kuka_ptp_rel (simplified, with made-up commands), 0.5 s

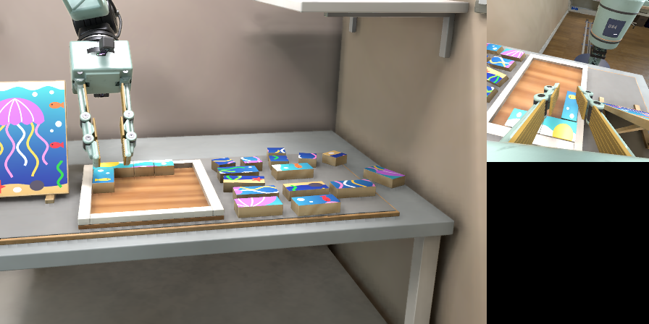R joints 11 71 52 -13 103 -15, 808 -232 829, -74 -7 -67, -10 99 1, 44. Torso joints 76. Base. Camera -298 -250 1164, 93 -20 -31, -20 -98 2

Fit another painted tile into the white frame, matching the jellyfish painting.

PTP_REL {A1 1.53, A2 -12.37, A3 23.05, A4 -9.72, A5 -25.14, A6 -13.75}
